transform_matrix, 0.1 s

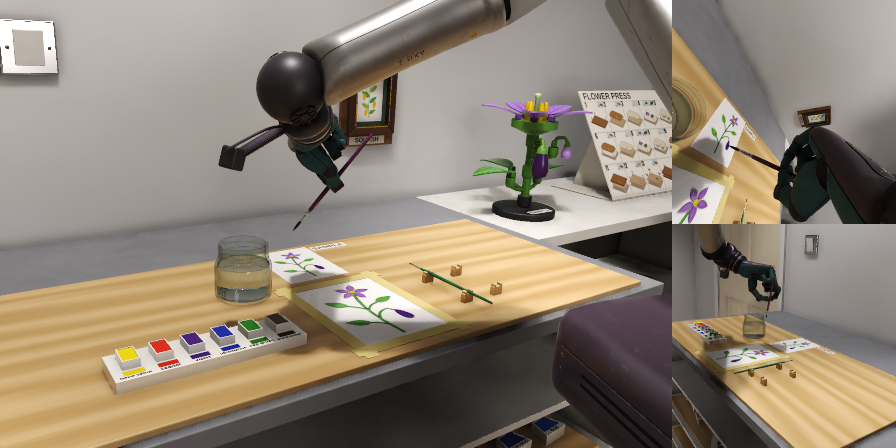R 531 298 163, 27 -57 -78, 96 18 19, 0, tips 17 37 106, 19 53 109, 7 44 65, -10 42 58, -21 40 53. Base. Camera -306 469 359, 94 -20 -28, -19 -98 4
matrix: -0.031 0.964 0.265 0.531 0.800 0.184 -0.572 0.298 -0.600 0.194 -0.776 0.163; gripper: 0.000; thumb: 0.017 0.037 0.106; index: 0.019 0.053 0.109; middle: 0.007 0.044 0.065; ring: -0.010 0.042 0.058; little: -0.021 0.040 0.053
base: 0.000 0.000 0.000

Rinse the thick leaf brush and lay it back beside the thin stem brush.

matrix: 0.116 0.969 0.219 0.530 0.855 0.015 -0.519 0.271 -0.506 0.247 -0.826 0.153; gripper: 0.001; thumb: 0.018 0.040 0.105; index: 0.020 0.049 0.106; middle: 0.006 0.044 0.065; ring: -0.011 0.043 0.057; little: -0.020 0.040 0.054
